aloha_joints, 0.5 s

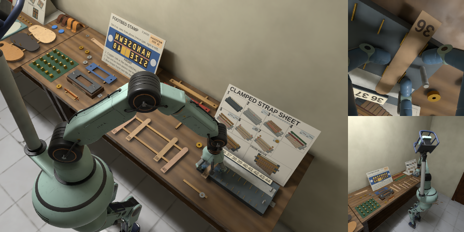R joints 47 42 91 10 41 -144, 357 -407 853, 1 0 -100, 1 100 0, 47, tips 0 -31 133, 27 16 133, -28 16 132. Torso joints 268. Base. Camera -191 -637 1954, 48 39 -79, 63 -77 0
[0.820, 0.729, 1.592, 0.172, 0.721, -2.507, 0.33, 0.000, -0.031, 0.133, 0.027, 0.016, 0.133, -0.028, 0.016, 0.132, 0.268, 0.000, 0.000, 0.000]

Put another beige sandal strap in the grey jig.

[0.804, 0.582, 1.678, 0.158, 0.778, -2.466, 0.33, 0.000, -0.032, 0.133, 0.027, 0.015, 0.132, -0.027, 0.016, 0.133, 0.268, 0.000, 0.000, 0.000]
